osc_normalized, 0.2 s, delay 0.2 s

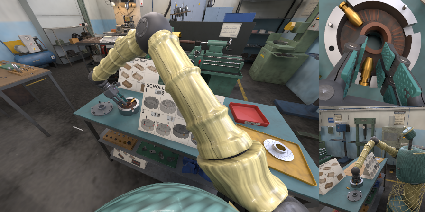R 803 6 67, -12 -48 -87, -96 26 -1, 27. Base. Head -20 40. Camera 130 -30 554, 72 -27 -64, -35 -94 0

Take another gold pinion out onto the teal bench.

[0.000, 0.000, 0.000, 0.000, 0.000, 0.000, 0.80, 0.000, 0.000, 0.000, 0.000, 0.000]
